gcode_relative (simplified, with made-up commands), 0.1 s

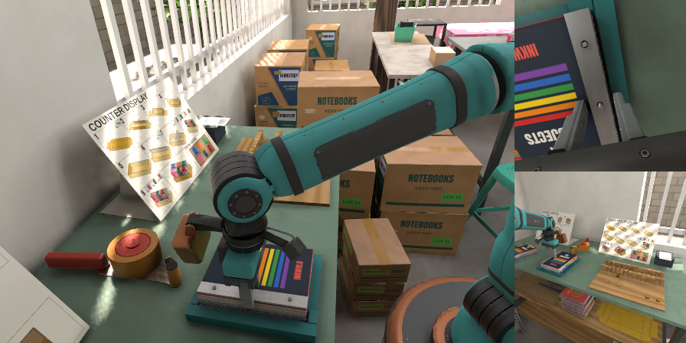R 668 60 881, 0 0 -100, 30 95 0, 34. Base. Camera 669 472 1369, -5 -86 -51, -99 9 -5

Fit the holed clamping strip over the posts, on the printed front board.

G91 G1 X-0.1 Y-0.5 Z1.4 A0.0 B0.0 C0.0 S34.0
